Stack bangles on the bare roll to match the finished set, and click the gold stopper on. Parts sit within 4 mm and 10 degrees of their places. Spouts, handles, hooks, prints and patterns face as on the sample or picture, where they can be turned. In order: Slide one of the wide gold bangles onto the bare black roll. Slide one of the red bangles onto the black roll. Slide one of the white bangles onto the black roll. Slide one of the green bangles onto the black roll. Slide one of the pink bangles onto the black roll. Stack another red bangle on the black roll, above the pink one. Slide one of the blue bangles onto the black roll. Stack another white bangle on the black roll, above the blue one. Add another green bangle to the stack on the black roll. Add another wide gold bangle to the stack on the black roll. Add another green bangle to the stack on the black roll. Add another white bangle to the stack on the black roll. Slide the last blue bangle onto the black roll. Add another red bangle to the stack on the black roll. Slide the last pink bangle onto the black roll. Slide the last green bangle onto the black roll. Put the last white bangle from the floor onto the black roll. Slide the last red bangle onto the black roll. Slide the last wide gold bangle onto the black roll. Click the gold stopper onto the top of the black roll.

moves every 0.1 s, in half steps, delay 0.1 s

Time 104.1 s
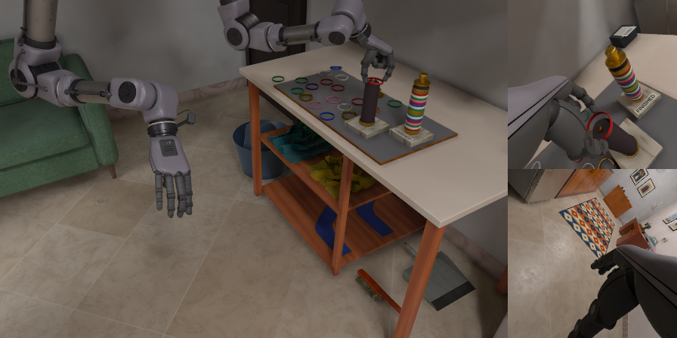C537 R448651430481597485550497413096t515488623i526605624m505606625r484606622l460602603e365598481 L582631537500600500404500472026t515483625i523428625m505457568r488459560l473461555e485602562

L481500495i500503500
L487506496t499499500i500498501m500500506r500501506l500501504
L494506499t499500500i500499500
Lt500497500i500502500m500500503r500501503l500501502
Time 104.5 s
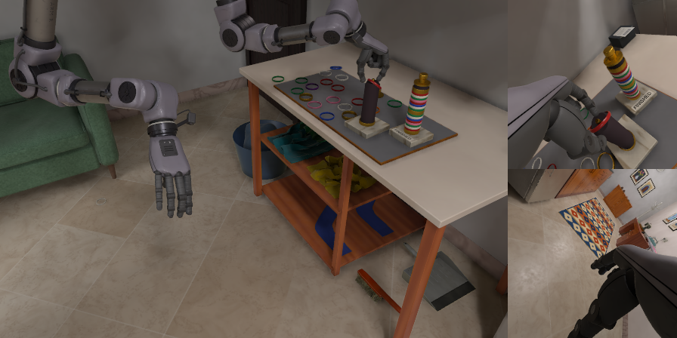C537 R448651430481597485550497413096t515488623i526605624m505606625r484606622l460602603e365598481 L579630536500600500404500472020t516479624i522431625m505457569r489459561l473462556e482603561

L500500500i500504500m500500498r500500498l500500499
L500498500t500499500i500501500r500500498
L500494500t500506500i501494500m500499500r500499500l500499500
L502492500497500504500t499512500i501488500m500500503r500500502l500500502
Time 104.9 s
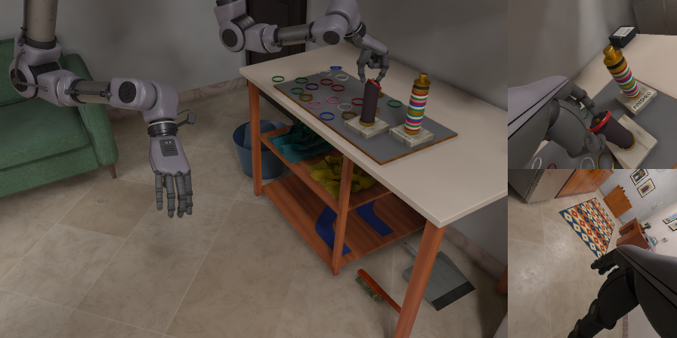C537 R448651430481597485550497413096t515488623i526605624m505606625r484606622l460602603e365598481 L579630536500600500404500472017t515476624i522431626m505457571r489460564l473462558e482603561

L508492503496500510500t500512500i501487500r500500502
L513494504491500519500
L515494505487500526500
L517496507484500532500
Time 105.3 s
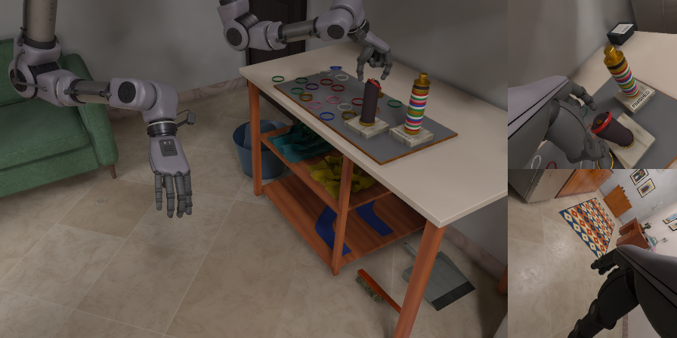C537 R448651430481597485550497413096t515488623i526605624m505606625r484606622l460602603e365598481 L580629536493600496404492473036t515488624i524418625m505457574r489460566l473462559e487602562

L517498507484500534500
L519502507484500536500
L519506507484500536500
L519510507482500535500
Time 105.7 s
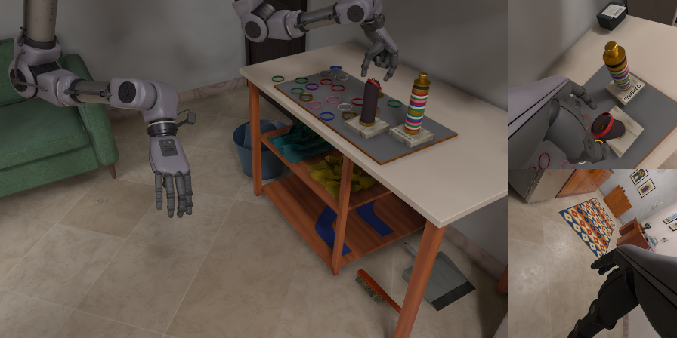C537 R448651430481597485550497413096t515488623i526605624m505606625r484606622l460602603e365598481 L582629537470594485409467475038t515490624i524417625m505457574r489460566l473462560e501597567

L517514507482500533500
L513516506485500530500
L511516506487500526500
L505510505491498519500
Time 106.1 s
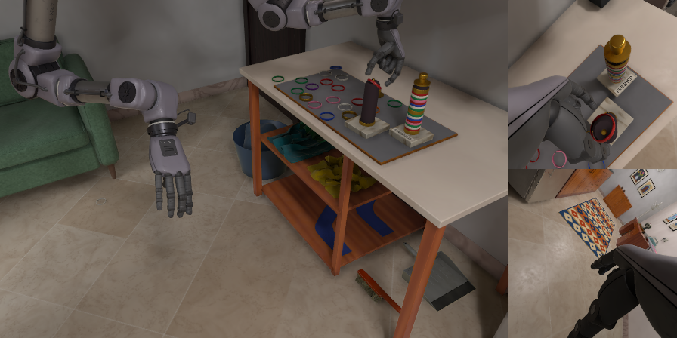C537 R448651430481597485550497413096t515488623i526605624m505606625r484606622l460602603e365598481 L585631538448582475420443480038t515490624i524417625m505457574r489460566l473462560e513589570

hold
L500502502
hold
L500500500
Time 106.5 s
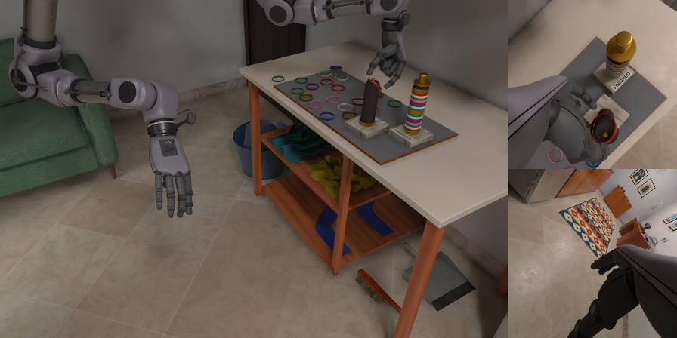C537 R448651430481597485550497413096t515488623i526605624m505606625r484606622l460602603e365598481 L585632539442576471425436482038t515490624i524417625m505457574r489460566l473462560e516587571

L496504497500502500500
L491514494499502504500
L489518494
L491514494
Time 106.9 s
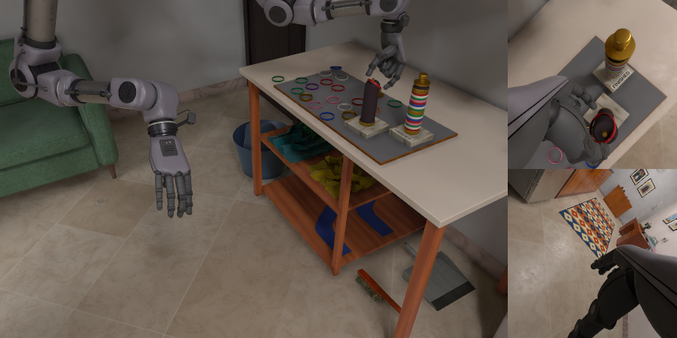C537 R448651430481597485550497413096t515488623i526605624m505606625r484606622l460602603e365598481 L585634538441575471426435483038t515490624i524417625m505457574r489460566l473462560e516587570

hold
hold
hold
Lt500496500i500503500
L500500500498500500500t500493500i500506500
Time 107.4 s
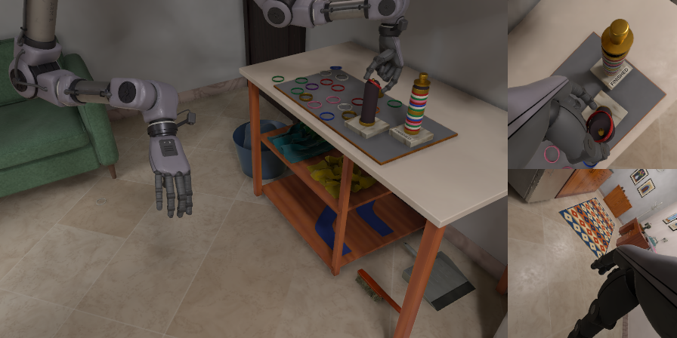C537 R448651430481597485550497413096t515488623i526605624m505606625r484606622l460602603e365598481 L583635537440575471426435483038t515490624i524417625m505457574r489460566l473462560e515588570

Lt500490500i499509500
Lt500499500i500504500
Lt500498500m500500498r500500499l500500499
Lm500500497r500500497l500500497
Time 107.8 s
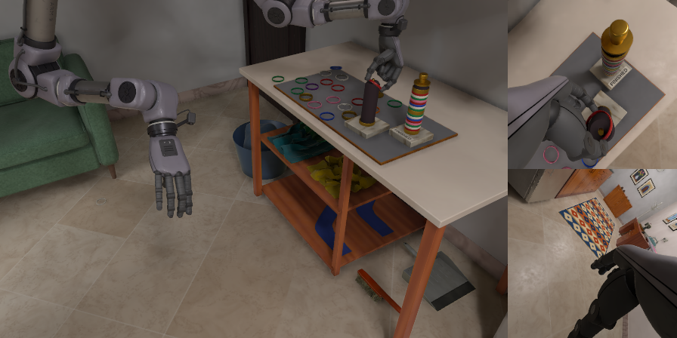C537 R448651430481597485550497413096t515488623i526605624m505606625r484606622l460602603e365598481 L583635537440575471426434484030t515485624i523424625m505457574r489460566l473462560e515588570

Lt500495500i500503500m500500497
L500500500502500498500m500500497r500500497
L498494500506500489500t500494500i500503500m500500497r500499498l500499498
L494490497510500477500
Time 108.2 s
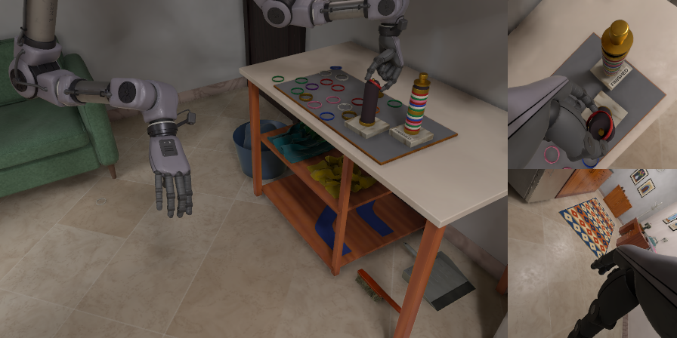C537 R448651430481597485550497413096t515488623i526605624m505606625r484606622l460602603e365598481 L584635537441576471425436483029t515485624i523425626m505457570r489460562l473462557e515588570

L492488497513500472500i500504499
L492490497515500470500i500505499r500500499
L492490497515500470500
L492492497515500470500
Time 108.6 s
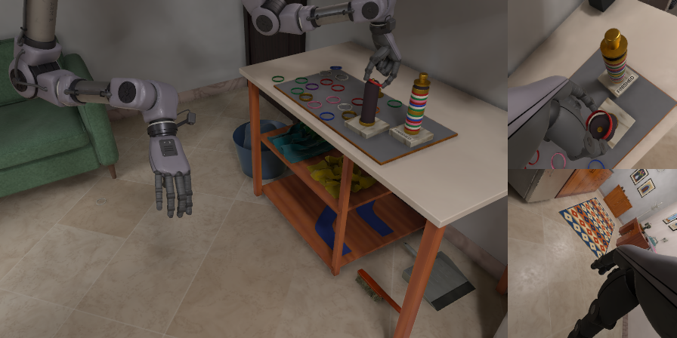C537 R448651430481597485550497413096t515488623i526605624m505606625r484606622l460602603e365598481 L583633537459589480414455477028t515484625i523424625m505457569r488459561l473461555e507593569

L492492497515500470500
L491492494515500470500
L491492494513500470500
L491492494513500472500
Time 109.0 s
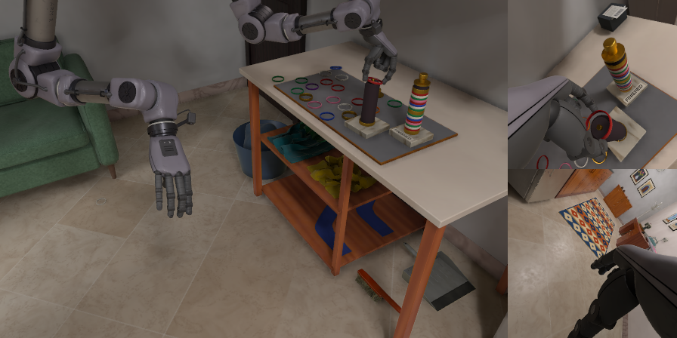C537 R448651430481597485550497413096t515488623i526605624m505606625r484606622l460602603e365598481 L582632537479597490406477474028t514484625i523424625m505457569r488459560l473461555e497598566

L489492496515500470500
L490492496515500472500
L492498497509500483500
hold
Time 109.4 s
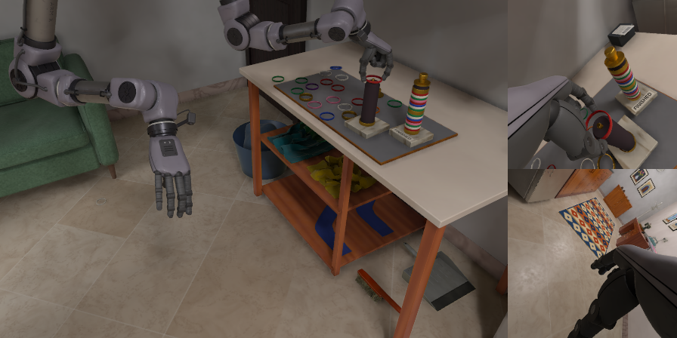C537 R448651429481597485550497413096t515488623i526605624m505606625r484606622l460602603e365598481 L581630536499600499404499472028t514484625i523424625m505457569r488459560l473461555e486602562

hold
hold
L500504500496500499500t502494499i500506499m500500499
L498508500490500498500t502493499i499507499m500499498r500500499l500500499
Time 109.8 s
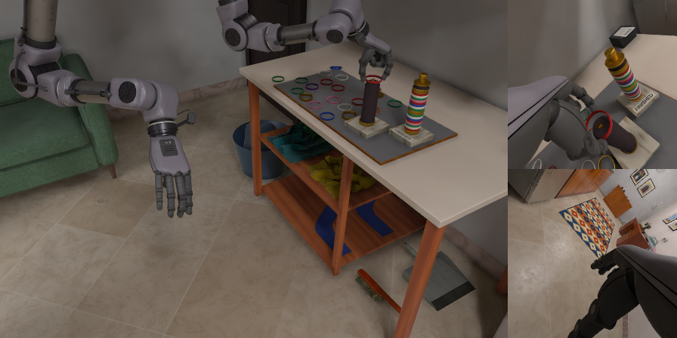C537 R448651430481597485550497413096t515488623i526605624m505606625r484606622l460602603e365598481 L581630536500600500404500472028t515484625i523424625m505457569r488459560l473461555e484602561

L497516504478500496500l500500498
L499520506468500494500m500499498r500499498
L499522508463500493500l500499499
L499522508461498491500
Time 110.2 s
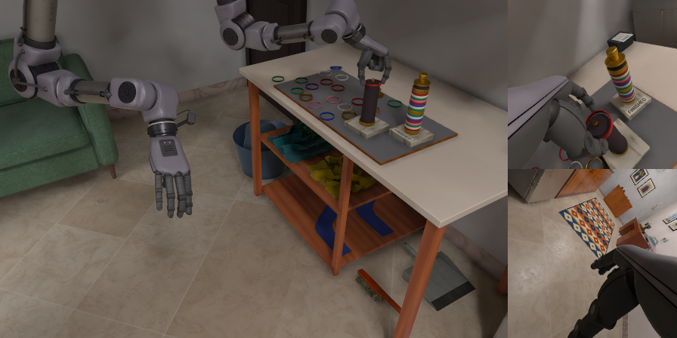C537 R448651430481597485550497413096t515488623i526605624m505606625r484606622l460602603e365598481 L581633536503598483404498472029t515484624i523424625m505456566r488458559l473461553e482603568

L499522508461498493500
L499522506463500493500
L499520506463498493500
L499524506463498493500
